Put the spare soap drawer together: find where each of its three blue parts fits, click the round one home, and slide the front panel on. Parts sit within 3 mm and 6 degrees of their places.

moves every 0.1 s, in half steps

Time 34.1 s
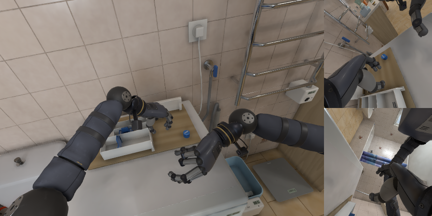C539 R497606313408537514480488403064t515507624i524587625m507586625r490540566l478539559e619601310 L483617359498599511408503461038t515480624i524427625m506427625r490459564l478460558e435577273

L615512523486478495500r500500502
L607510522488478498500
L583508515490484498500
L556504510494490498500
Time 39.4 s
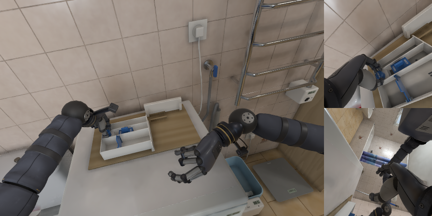C539 R497606313408537514480488403064t515507624i524587625m507586625r490540566l478539559e619601310 L426620363502600499522499403020t516471624i524436625m506435625r490458556l478458551e419575260

hold
Lt500492498i499504499m500504499
L500498500t500499500i500501500m500501500
Lt500502500i500498500m500499500
L500496500t500502500i500497500m500497500
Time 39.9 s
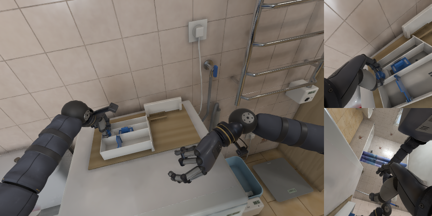C539 R497606313408537514480488403064t515507624i524587625m507586625r490540566l478539559e619601310 L426620363502600499522499403023t515473624i524435626m506434626r490458556l478458551e419575260

L500482500t500503500i500496500m500496500
L500472504t500504500i500495500m500495500r500501502l500501501
L497478520m500497500r500503503l501503503
L493492536r500501506l501502505
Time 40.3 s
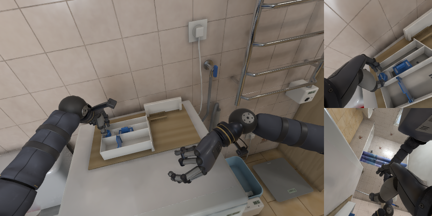C539 R497605313408537514480488403064t515507624i524587625m507586625r490540566l478539559e619601310 L426616363502600499522499403031t515476624i524431625m506429626r490459557l478459551e420573261

L493504532r500500504
L495512518r500501503l500500502
L498514506r500500502l500500502e504498504
L500514500r500500502
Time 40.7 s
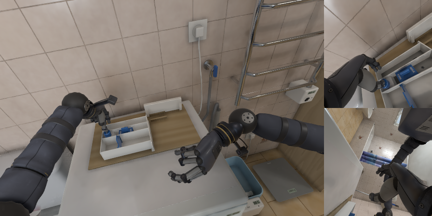C539 R497605313408537514480488403064t515507624i524587625m507586625r490540566l478539559e619601310 L425617369502600499522499402033t515478624i524429625m506429626r490460563l478461556e424572266

L498518500r500500502
L498522500r500500502l500500502
Lr500500502
hold
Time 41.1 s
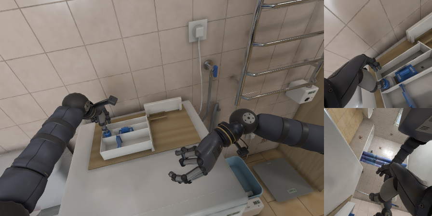C539 R498605313408536514480488403064t515507624i524587625m507586625r490540566l478539559e619601310 L425617369502600499522499402033t515477624i524429625m506429626r490460565l478461559e424572266

Lt500501501l501500501
hold
L498518498
L500504492
L501490484
L503490472
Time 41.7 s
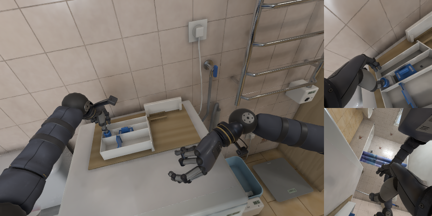C539 R497606313408537514480488403064t515507624i524587625m507586625r490540566l478539559e619601310 L425617368502600499522498403033t515477625i524429625m506429626r490460566l479461559e422572264

L509498464
L507516472
L502526490t500494500i499505500m500505500
L500520500t500486500i499513500m500513500
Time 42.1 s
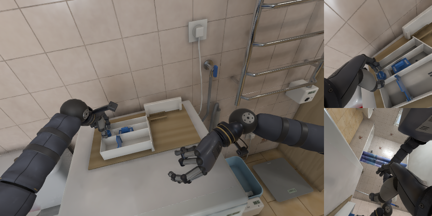C539 R497605313408537514480488403064t515507624i524587625m507586625r490540566l478539559e619601310 L426619362501600499522499403032t515477625i524430626m506430626r490460566l479461559e419574260

L500510502t500489500i500510500m500510500
Lt501495498i500501499m500502499
Lt501489496i499500498m500502497r500500497l500500498
Lt501487496i499503498m500504497
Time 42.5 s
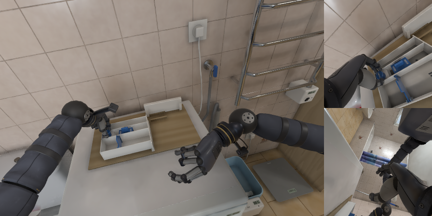C539 R497605313408536514480488403064t515507624i524587625m507586625r490540566l478539559e619601310 L426620363501600499522499403022t515472625i524435626m506435626r490460566l479461559e419574260

Lr500500497l501500497
L500498500i499505499m500506498r500500497
L500496500i499505499r500500497l501500498
L500494500r500500497l500500498
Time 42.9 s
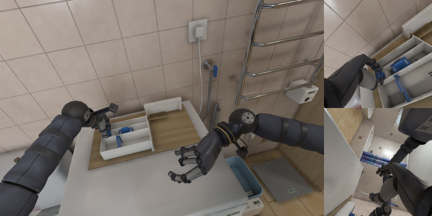C539 R497606313408537514480488403064t515507624i524587625m507586625r490540566l478539559e619601310 L426620363502600499522499403021t515471625i524435625m506434625r491460561l480461556e419574260

L500490500
Lr500500497l500500498
hold
Lr499499498l500499498
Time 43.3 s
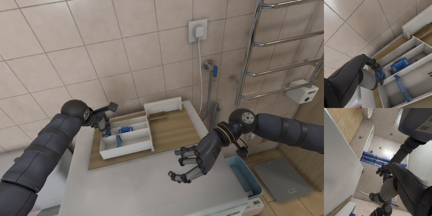C539 R497605313408537514480488403064t515507624i524587625m507586625r490540566l478539559e619601310 L426619363502600499522499403021t515471625i524435625m506434625r491460558l479461553e419574260

hold
Lt501491498i500504499m500504499r500499499
L500502500t500497500i500501500m500502500r501500500l500501500
L500504500t500501500i500499500m500499500r501501501l500501501
Lt500502500i500498500m500498500r500501501
L502500500t500503500i500496500m500497500
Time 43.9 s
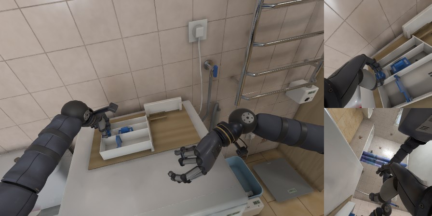C539 R497606313408537514480488403064t515507624i524587625m507586625r490540566l478539559e619601310 L426620363502600499522499403025t515473625i524434625m506433626r491460558l478461553e419574260

Lt500504500i500495500m500496500
L500498500t500504500r500500502l500500503
L500484500r499499505
L500464498l501501503
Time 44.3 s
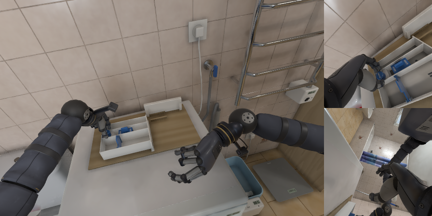C539 R497606313408537514480488403064t515507624i524587625m507586625r490540566l478539559e619601310 L426618363502600499522499403033t514477625i524429625m506429626r491460561l478461555e419574260

L500446498r500500503l501501502
L500438500r500500502l501500502
L500446500r500500502e494470504
L500462500r500500502l500500501
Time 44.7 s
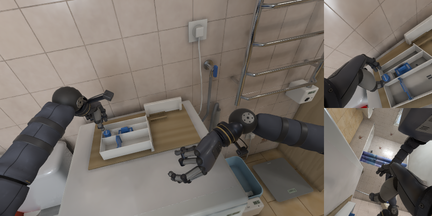C539 R497605313408537514480488403064t515507624i524587625m507586625r490540566l478539559e619601310 L427607363502600499522499403034t514478625i524429625m506429626r490460564l479461558e418569260

L500482500r500500502l500500501
L500494500l500500501
hold
hold
B500500495
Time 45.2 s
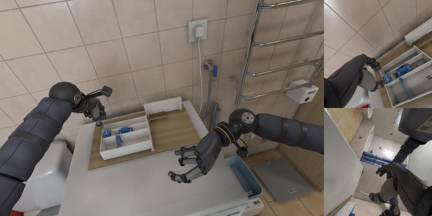C539 R497606313408537514480488403064t515507624i524587625m507586625r490540566l478539559e619601310 L426604363502600499522499403034t514478625i524429625m506429626r490460566l479461559e418567261

B500500482
L502500500 B500500464
R504500502 L506498502 B500500448
L508498504 B500500438
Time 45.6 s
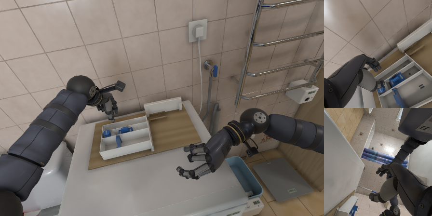C539 R506605317410537523471488405064t515507624i524587625m507586625r490540566l478539559e627601303 L440604372502600499513499401034t514478625i524429625m506429626r490460566l479461559e422567272

B500500436
B500500442
B500500455
L496500498 B500500472
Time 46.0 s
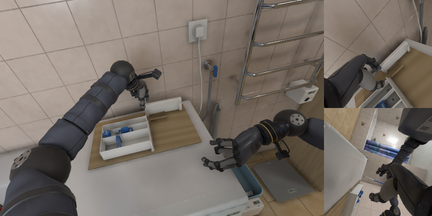C539 R524606321415536538455488411064t515507624i524587625m507586625r490540566l478539559e641601286 L469604388501600499496499400034t514478625i524429625m506429626r490460566l479461559e434567291

L494500498
R496500498 L492500498
hold
hold
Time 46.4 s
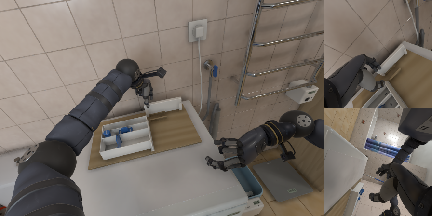C539 R525606321416537539454488412064t515507624i524587625m507586625r490540566l478539559e642601284 L471604389501600499494499400034t514478625i524429625m506429626r490460566l479461559e435567293

hold
L517506519500492500500t501497500i500502500m500503500
L532512541500484502500t501494499m500503499
L550520562502476502500t501490498i499504499m500505498r500499498l500499499
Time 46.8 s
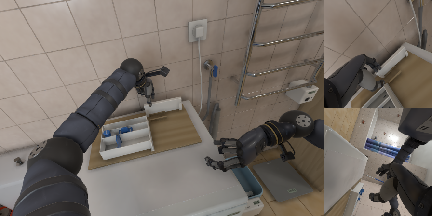C539 R525605321416537539454488412064t515507624i524587625m507586625r490540566l478539559e642601285 L474605392501600499500499400029t515475625i524431625m506431626r490460566l479461559e440567296

L557522572502472502500t500499500i500501500m500501500r500499500l500500501
L552518560502476502500t500503500r500500501l500500501
L536512541502482502500
L515506523t500502500m500499500
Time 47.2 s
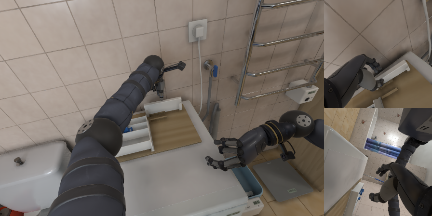C539 R526606321416537539454488412064t515507624i524587625m507586625r490540566l478539559e642601285 L485609405500600499517499401027t515474624i524431625m506432625r490460566l478461560e459565306

hold
L498500500
hold
L500502500
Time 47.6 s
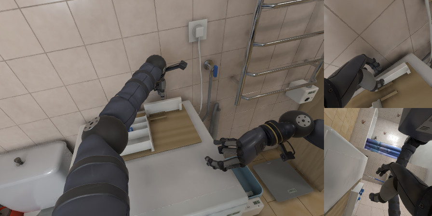C539 R525606321416537539454488412064t515507624i524587625m507586625r490540566l478539559e642601285 L485610406500600500518500402028t515475624i524431625m506431625r490460567l478461560e461565306

L500518500
L500532500
L500538500
L500532500t500496500i500504500m500504500
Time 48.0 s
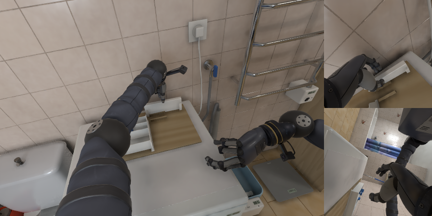C539 R525606321416537539454488412064t515507624i524587625m507586625r490540566l478539559e642601285 L485615406500600500518500402028t515475624i524431625m506431625r490460567l478461560e462567306

L500526498i500505500m500505500
L500520498t500496500i500505500m500505500
L500512500t500496500i500505500m500505500
Li500505500m500505500
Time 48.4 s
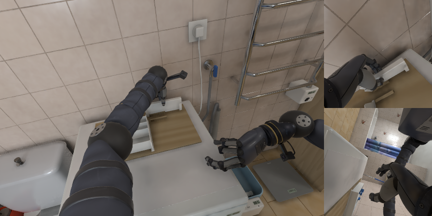C539 R526606321416537539454488412064t515507624i524587625m507586625r490540566l478539559e642601285 L485619406500600500518500402019t515470624i524437625m506436625r490460567l478461560e463569305

Lt500497500i500506500m500505500
Lt499500500i500502500m500501500
Lt500492497i499503498m500503498r500500499l500500499
L498500500t501483494i498506497m499506496r500500497l501500497
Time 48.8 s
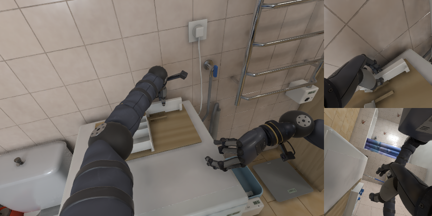C539 R526606321416537539454488412064t515507624i524587625m507586625r490540566l478539559e642601285 L485620406500600500518500402015t515470624i524440626m507440625r490460566l478461560e463569306

L498494500t502478492i498509496m499509495
L500486500t502480493i498510497r500500497l501499497
L500470500r500500497l501499497
L500460500r500500497
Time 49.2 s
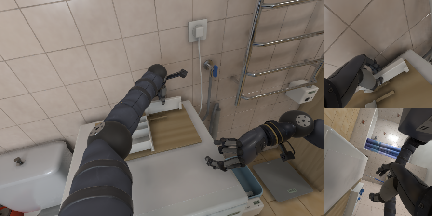C539 R526606321416537539454488412064t515507624i524587625m507586625r490540566l478539559e642601285 L485617406500600500518500402012t515467623i523440625m506440625r490460562l479460556e462568306

L500468500r500500497l500500498
L502488498
Li499510496r500500497l500500498
hold
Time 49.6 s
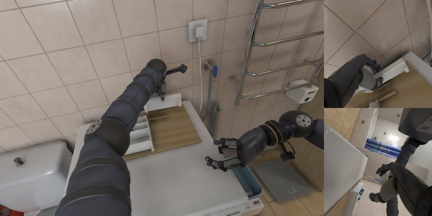C539 R526606321416537539454488412064t515507624i524587625m507586625r490540566l478539559e642601285 L485613406500600500518500402012t515467623i523440625m506440625r491460559l479460553e462567306

L500498500
L498484494500506500500r499499498l500499499
L496470488500514500500e468488491
L491472476500526500500
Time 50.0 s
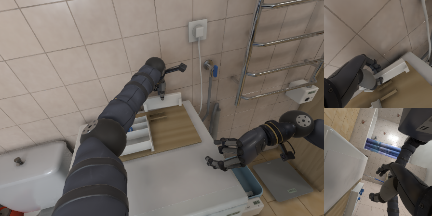C539 R526606321416537539454488412064t515507624i524587625m507586625r490540566l478539559e642601285 L485611405500600500515500401012t515468624i524440625m506440625r490459557l479460552e459566305

L487482465500540498500r500498499l500499499
L484488457500552498500
L484486451502558498500
L484488447500560498500
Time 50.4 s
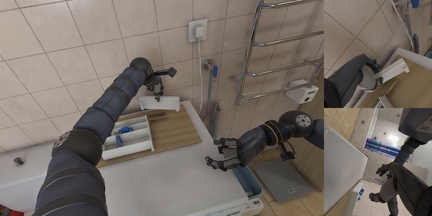C539 R525606321416537539454488412064t515507624i524587625m507586625r490540566l478539559e642601285 L482607398500600500484500401012t515468624i524441625m506440625r490458556l478458551e445568299

L484488447500562498500
L484486447500562498500
L482486447500562498500
L482488447498562498500
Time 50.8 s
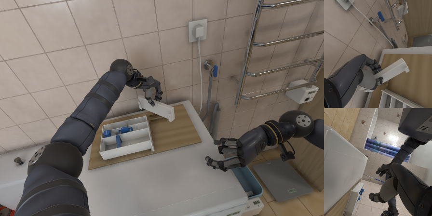C539 R526606321416537539454488412064t515507624i524587625m507586625r490540566l478539559e642601285 L478604385501600501438502422012t515468624i524441625m506440625r490457556l478458551e436570293

L484488449498562498500
L484486449500562498500e488490496
L484486449500560498500
L486488455498552498500
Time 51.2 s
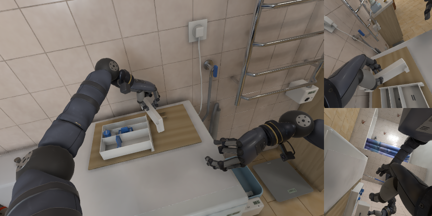C539 R526606321416537539454488412064t515507624i524587625m507586625r490540566l478539559e642601285 L474602374503600500410502457012t515468624i524441625m506440625r490457556l478458551e433569291

L489494464498544500500
L493508478498530500500
L496522488498516500500
L498522494498506500500
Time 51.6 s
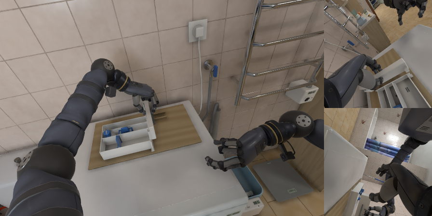C539 R526606321416537539454488412064t515507624i524587625m507586625r490540566l478539559e642601285 L473603369503600499402503479012t515468624i524441625m506440625r490457556l478458551e434569292

L500512498
hold
hold
L500500500
hold
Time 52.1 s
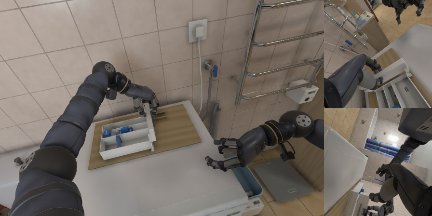C539 R526606321416537539454488412064t515507624i524587625m507586625r490540566l478539559e642601285 L473605369503600499402502479012t515468624i524441625m506440625r490457556l478458551e434570292

hold
L498502498502498500500
L498506496502498502500
L498508498502498502500
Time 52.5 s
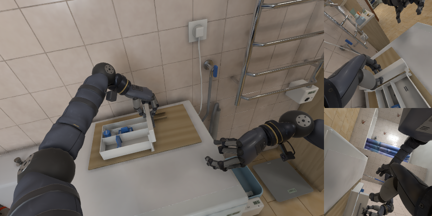C539 R526606321416537539454488412064t515507624i524587625m507586625r490540566l478539559e642601285 L472606368502600500402502478012t515468624i524441625m506440625r490457556l478458551e433570291

L500510500
L500514500
L500514500
L500510500
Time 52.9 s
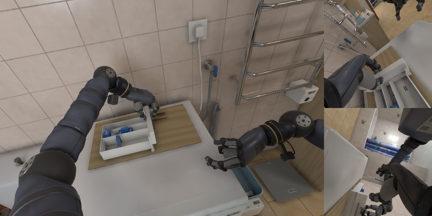C539 R526606321416537539454488412064t515507624i524587625m507586625r490540566l478539559e642601285 L472609369502600500402502478012t515468624i524441625m506440625r490457556l478458551e433572290

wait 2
L500498498
hold
L500500500
L500512500
